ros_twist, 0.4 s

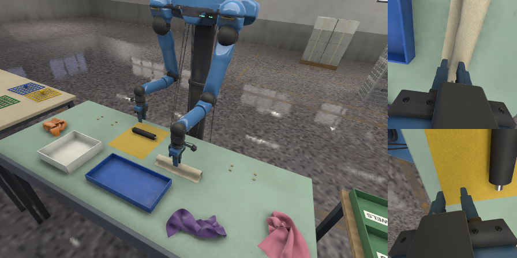R 283 -265 51, 0 0 -100, 100 0 0, 32. L 548 176 65, 0 0 -100, -100 0 0, 20. Base. Camera 1198 520 824, -75 -31 -58, -42 90 8

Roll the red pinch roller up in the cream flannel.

right_twist: {linear: {x: 0.000, y: 0.000, z: 0.000}, angular: {x: 0.00, y: 0.00, z: 0.00}}
right_gripper: {position: 0.032}
left_twist: {linear: {x: -0.082, y: 0.001, z: -0.006}, angular: {x: 0.00, y: 0.00, z: 0.00}}
left_gripper: {position: 0.012}
cmd_vel: {linear: {x: 0.000, y: 0.000}, angular: {z: 0.000}}
